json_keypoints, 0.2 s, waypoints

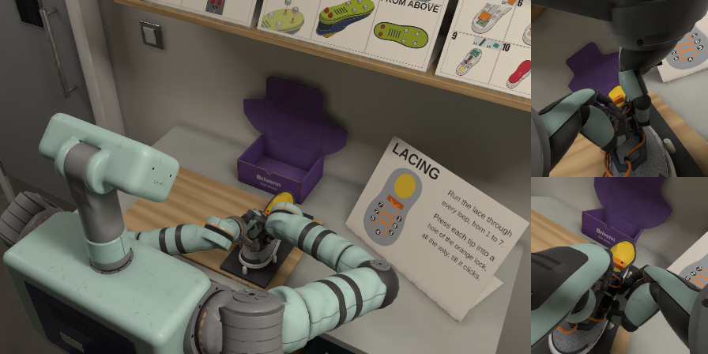R 493 -28 93, -9 36 -93, 99 -1 -10, 5, tips 15 27 91, 15 53 92, 5 36 62. L 491 -1 98, 37 -21 -91, -93 -18 -33, 0, tips 15 -32 90, 17 -44 92, 6 -37 52. Base. Camera -366 -492 1150, 66 37 -65, 49 -87 0
{"right": {"points": [504.2, -71.2, 204.2, 480.4, -27.9, 94.1, 505.6, -28.2, 91.5], "thumb": [14.7, 26.6, 90.6], "index": [14.7, 52.7, 91.6], "middle": [5.3, 36.5, 62.2]}, "left": {"points": [447.1, 25.0, 206.9, 482.0, -2.4, 94.9, 500.5, 1.2, 101.5], "thumb": [14.9, -32.4, 90.2], "index": [16.8, -44.4, 91.9], "middle": [5.8, -37.4, 52.4]}, "base": [0.0, 0.0, 0.000]}

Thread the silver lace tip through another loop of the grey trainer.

{"right": {"points": [504.4, -70.8, 203.9, 480.4, -27.5, 93.8, 505.9, -27.8, 91.2], "thumb": [14.8, 26.7, 90.7], "index": [14.6, 53.0, 92.3], "middle": [5.3, 36.5, 62.3]}, "left": {"points": [447.5, 23.0, 206.0, 482.2, -5.8, 94.4, 500.7, -2.4, 101.1], "thumb": [15.2, -37.5, 87.2], "index": [17.2, -38.9, 88.8], "middle": [5.8, -37.5, 52.3]}, "base": [0.0, -0.1, 0.000]}
